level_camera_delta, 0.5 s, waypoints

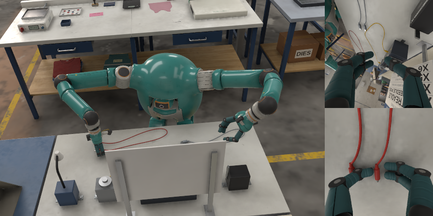R -391 1208 1114, 0 100 0, 34 0 -94, 21, tips 0 -20 129, 12 18 131, -12 18 131. L 221 960 959, -63 76 13, 21 32 -92, 24, tips 0 21 145, 12 -20 146, -12 -20 146. Base. Camera 1207, -3 64 77, 100 5 0

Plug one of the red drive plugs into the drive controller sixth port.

R498501499500500500501t500500500i500501500m500499500 L500500500500500500501t500500500i500500500m500500500 B500500500
